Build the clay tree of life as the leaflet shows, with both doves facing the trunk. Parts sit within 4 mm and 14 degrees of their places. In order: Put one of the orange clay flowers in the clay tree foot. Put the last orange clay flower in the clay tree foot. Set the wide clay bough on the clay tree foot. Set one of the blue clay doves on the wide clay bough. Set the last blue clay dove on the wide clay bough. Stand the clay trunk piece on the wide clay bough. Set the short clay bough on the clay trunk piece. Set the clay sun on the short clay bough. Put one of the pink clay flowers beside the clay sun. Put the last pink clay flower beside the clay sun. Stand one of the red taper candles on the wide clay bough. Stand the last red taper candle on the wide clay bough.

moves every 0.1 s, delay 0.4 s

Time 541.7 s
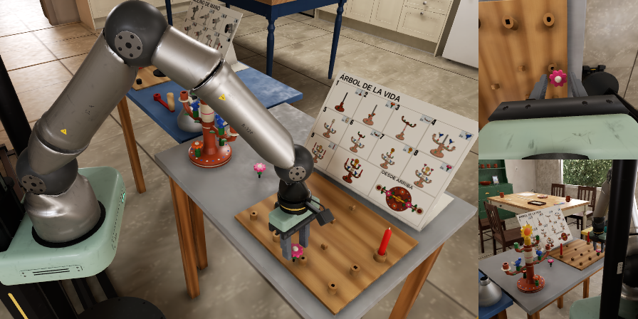C537 R531667385509599489423500436044e460546396

R500499500500500500487
hold
hold
hold
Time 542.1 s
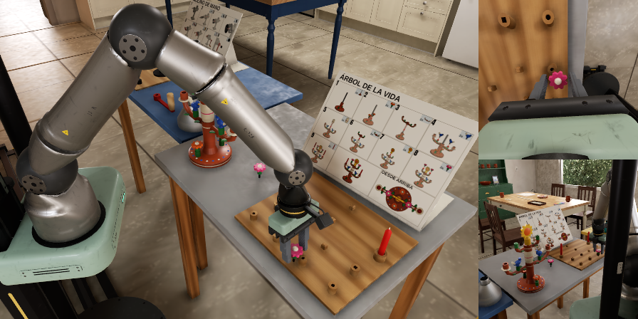C537 R531668385509599489423500436044e461547396

R500500500500500500495
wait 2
R500494500
R500486500
R499478503
R496473507
R491468517
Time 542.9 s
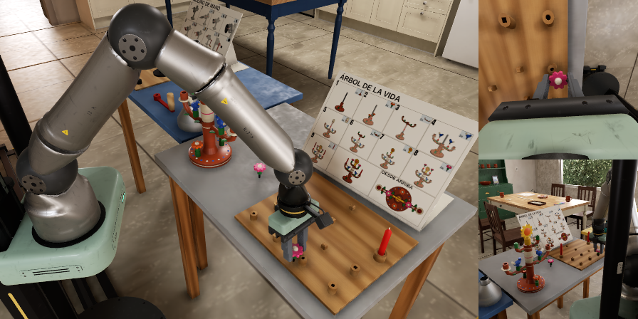C537 R531668385509599489423500436035e461547396

R487466528500501500500
R484466535
R482467537500502500500
R481469538
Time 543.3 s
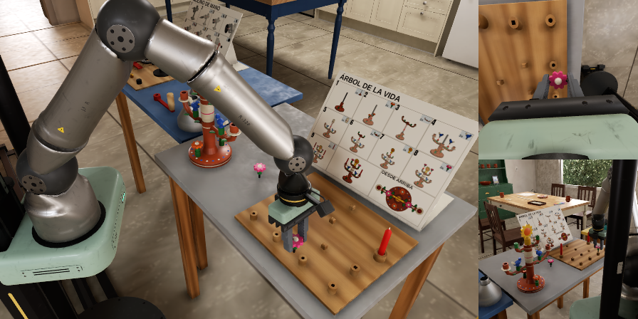C537 R530657387509599489423500436035e453541397

R482470539500502501500
R481470540
R481471541500501500500
R480472541500502500500
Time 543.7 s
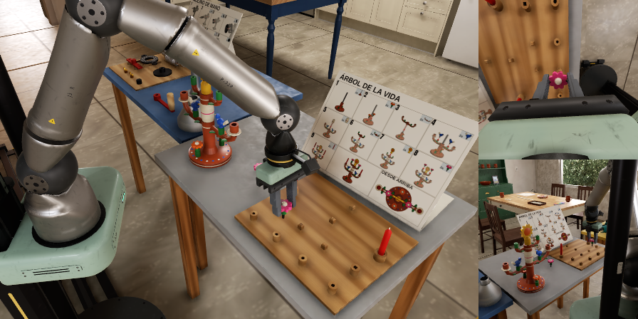C537 R524644400509599489422500438035e444534402

R481472541
R481472541501502501500
R480473542
R480474543500502500500
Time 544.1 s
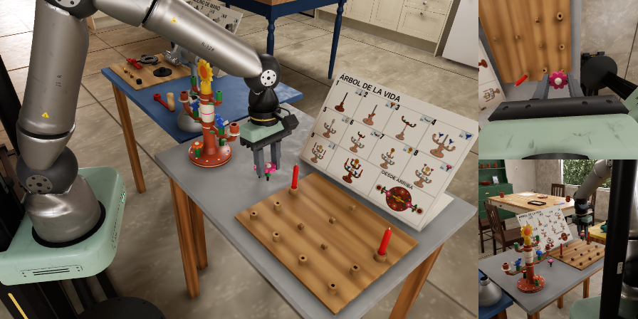C537 R514629420509599489420500440035e430528408

R480475543500502500500
R480476543
R479477543500501500500
R479478544500502500500
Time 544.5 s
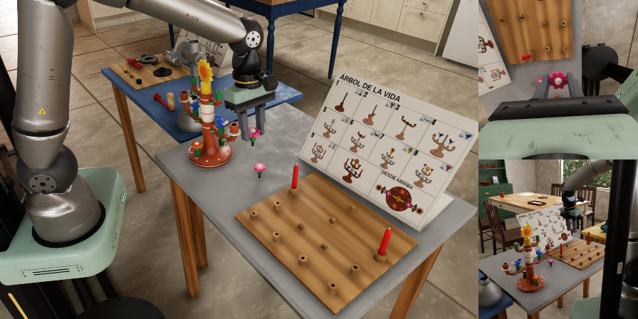C537 R505617439508599489419500442035e423526411

R480480544
R480483543501501501500
R481487541
R484496533
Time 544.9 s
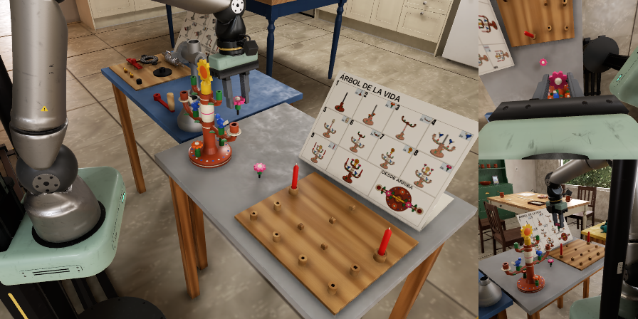C537 R496606458509599488417501444035e420526414

R488504525500500500500
R494511514
R498514506
R500510501
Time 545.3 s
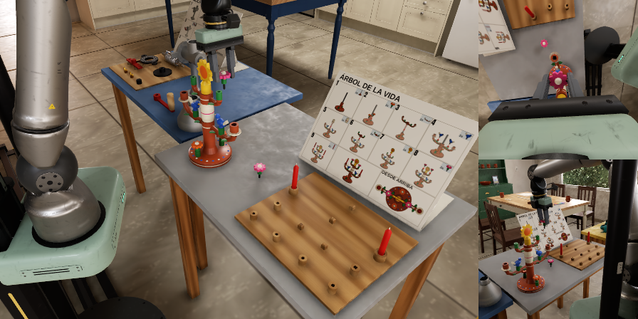C537 R488600474508599489416500445035e421527417

hold
R500500500
R500500500
hold
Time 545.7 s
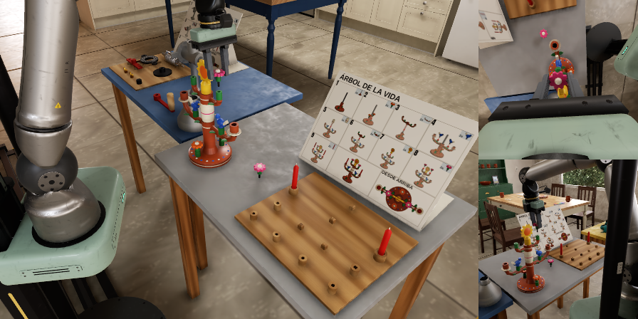C537 R485604482508599489416500445035e423528421

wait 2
R500501500
R500503500499500500500
R500505500
R500505501499500500500
R500505500
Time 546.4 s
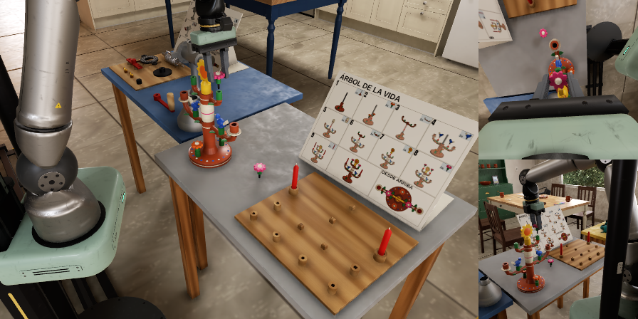C537 R485605482508599489416500445035e423528421

R500505500
R500505499
R500505500
R500506500
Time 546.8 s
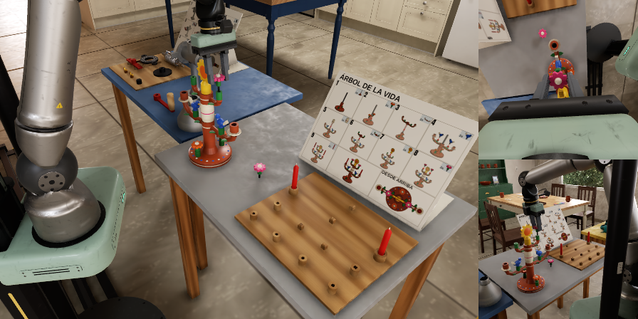C537 R485607482508599487416500445035e424528421

R500506500
R500505500
R500504500
hold
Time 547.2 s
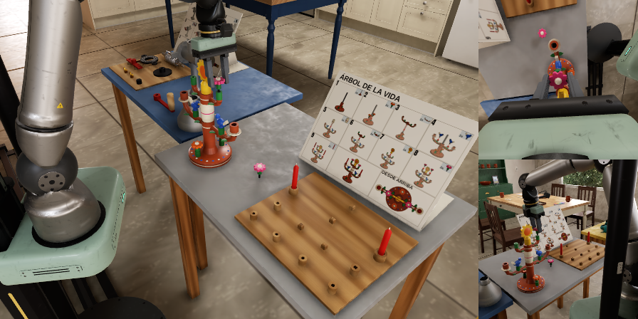C537 R485609482508599487416499445035e424529422

R500501500
hold
hold
R500500500500500500511
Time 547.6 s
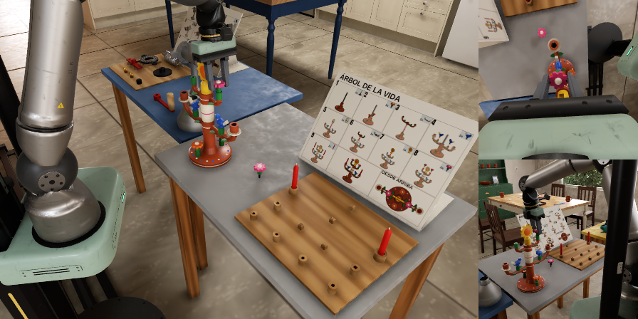C537 R485611482508599487416500445035e425529422

hold
hold
hold
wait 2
R499494501
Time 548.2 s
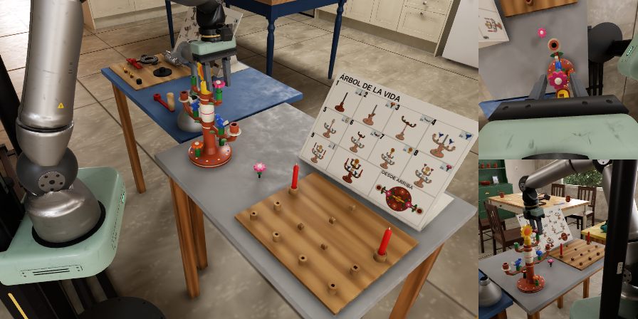C537 R485611482508599487416500445046e425529422

R499487502
R501479501
R505477499
R514484493501499501500
R524496486502498502500
R532512481504496503500
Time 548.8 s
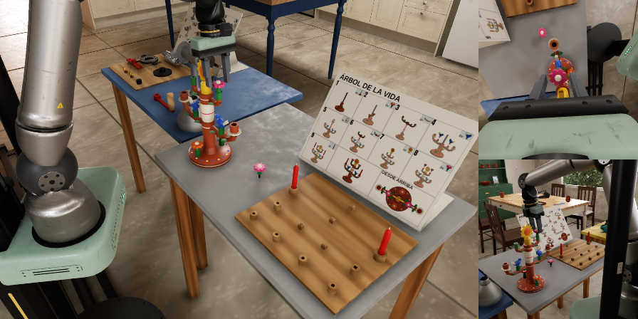C537 R485606482508599487416500445046e424528421

R535525479505494503504
R533535479506494504500e520507499
R528540482506494504504
R523544486505494504500
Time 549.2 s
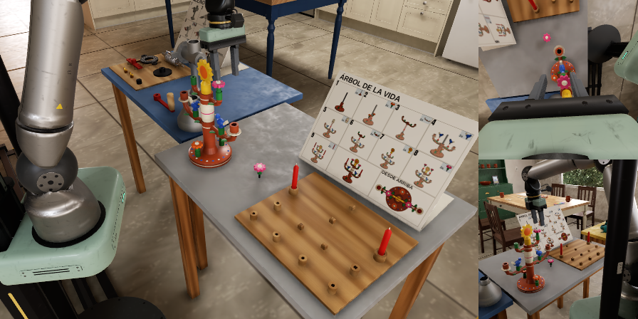C537 R493603478506599490418499443046e426529420

R520548487505494504503
R516550490506493504500
R512551493506493504500
R508551495505494504500
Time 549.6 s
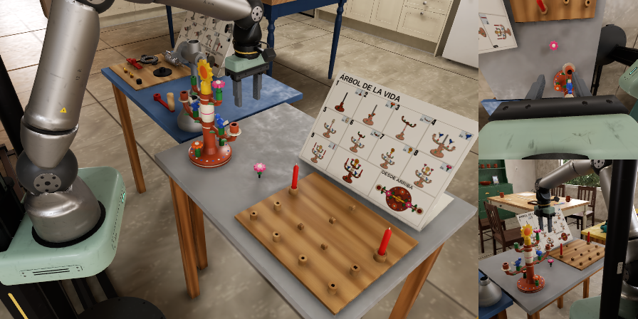C537 R507621469499600500424499435054e438533420

R505550496504495504500
R503545497
R502537499
R501526500500500500500
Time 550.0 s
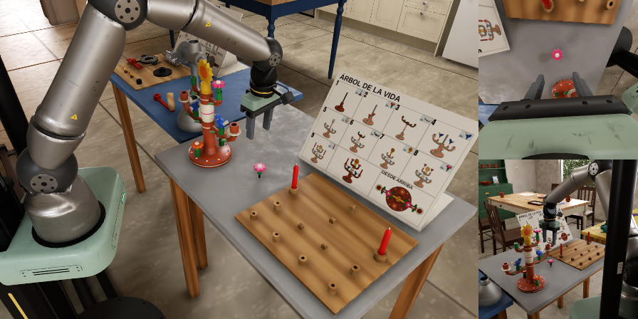C537 R513644465492599507431500427057e451541418

R500517500
R500509500
hold
hold
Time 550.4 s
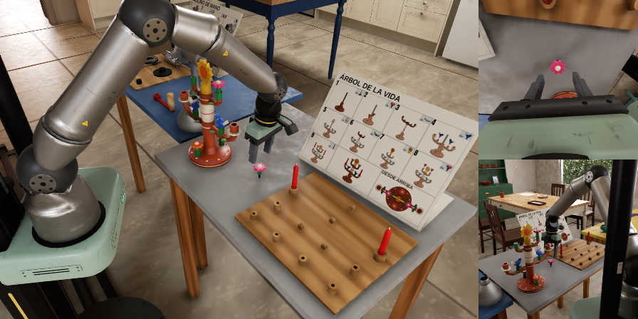C537 R514660465489599509433500426057e460548419

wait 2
R500504500
R500509500500500500492
R500514500
R500517500500500500495
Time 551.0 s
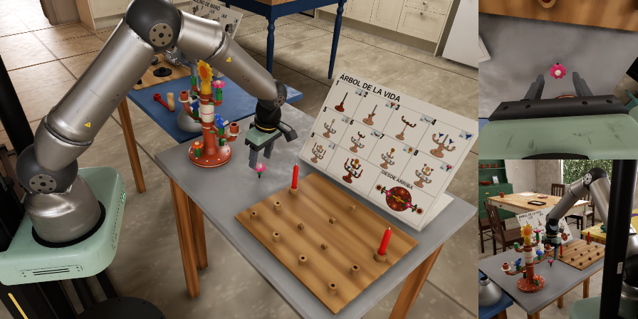C537 R514663465490599509433500426057e461549420

R500514500
R500509500
hold
hold
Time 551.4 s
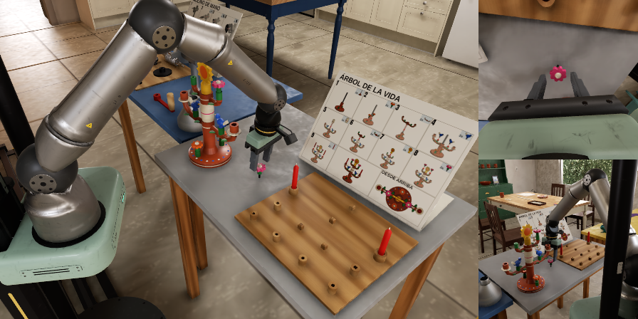C537 R514666465490599509433500426049e462550420

R500500500500500500487
R500500500
hold
hold
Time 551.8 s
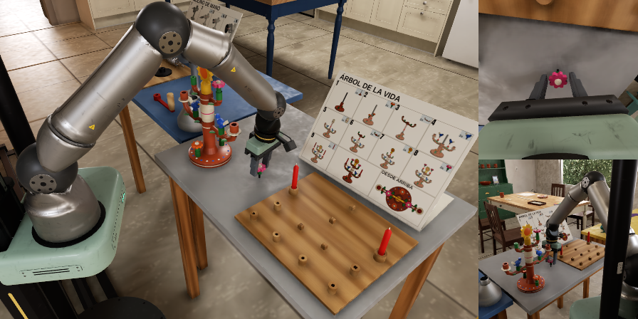C537 R514671465489599509433500426044e464552421

R500494500
R500486500
R500474500
R499464502
R496456506500501500500
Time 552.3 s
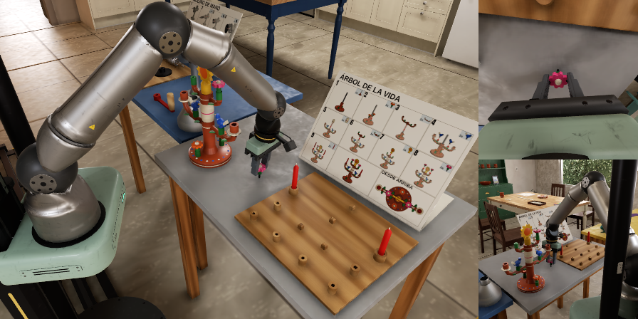C537 R514670465489599509433499426035e464552421

R494453511500503500500
R492454518500503500500
R491456524500504500500
R491460529500504501500
